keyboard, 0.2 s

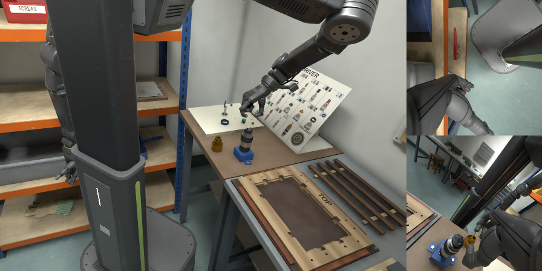R 201 416 767, -3 99 -10, -95 -6 -31, 16, tips 14 19 91, 14 60 92, 5 37 62, -8 34 55, -18 33 50. L -480 750 744, -36 58 -73, -12 -81 -58, 81, tips 13 10 103, 18 -89 104, 3 -90 105, -11 -90 102, -24 -88 86. Base. Camera 1375, 5 55 83, 100 -9 0

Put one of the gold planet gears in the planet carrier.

R> d9 f1 w27 e8 x3 index 0 -2 0
